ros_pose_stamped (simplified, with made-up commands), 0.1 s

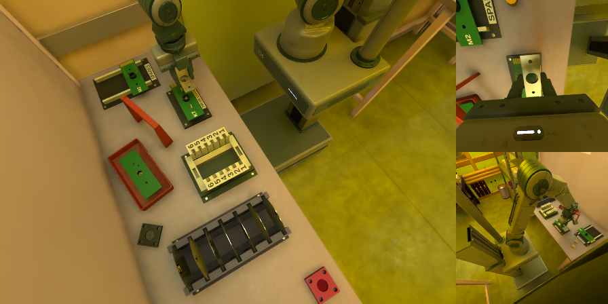R 467 -36 931, 0 -1 -100, -100 -1 0, 35. Base. Camera 546 428 1440, -15 -35 -93, -88 47 -4
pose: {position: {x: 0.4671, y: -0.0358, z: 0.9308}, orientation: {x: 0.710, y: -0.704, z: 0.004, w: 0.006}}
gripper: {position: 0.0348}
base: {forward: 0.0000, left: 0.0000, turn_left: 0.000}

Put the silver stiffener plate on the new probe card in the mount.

pose: {position: {x: 0.4831, y: -0.0037, z: 0.9237}, orientation: {x: 0.710, y: -0.704, z: 0.004, w: 0.004}}
gripper: {position: 0.0248}
